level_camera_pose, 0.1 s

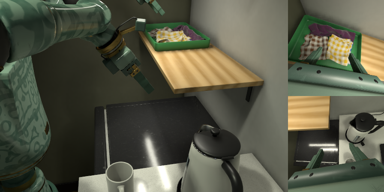R -9 282 591, 52 83 21, 37 0 -93, 82. L 66 199 1162, 65 76 8, 20 -6 -98, 85. Base. Camera 679, -1 48 87, 100 1 0
R498570398552583521537500407082 L517550541565576508520494402085 B500500500

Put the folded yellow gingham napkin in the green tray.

L515547538566574516525498403090
